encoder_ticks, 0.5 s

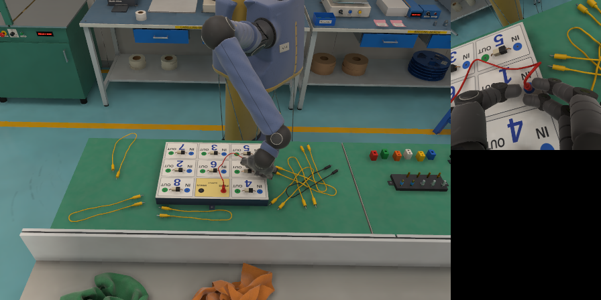R joints -34 128 -5 93 -64 60 79, 519 -668 64, -39 41 -82, 88 42 -21, 9, tips 0 -19 159, 15 19 161, -15 6 156. Torso joints 554. Base. Camera 1166 -1551 1194, -50 53 -68, 71 70 2
1662,3499,1987,3105,1324,2725,2943,9,0,-19,159,15,19,161,-15,6,156,554,0,0,2048

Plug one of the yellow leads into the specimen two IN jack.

1661,3509,1983,3095,1320,2738,2933,22,0,-23,159,15,22,161,-15,21,159,554,0,0,2048
